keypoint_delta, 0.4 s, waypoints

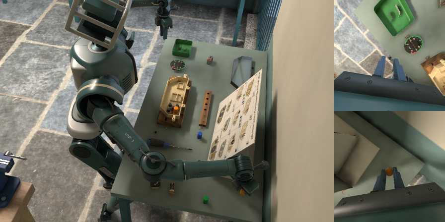R 329 1187 690, 22 96 16, 58 0 -81, 20. L 13 1106 1560, 1 100 0, 44 -1 -90, 22. Base. Camera 1256, 2 74 68, 100 -3 0

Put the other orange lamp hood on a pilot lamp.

R443443521483500503491500523 L500500500 B500500500
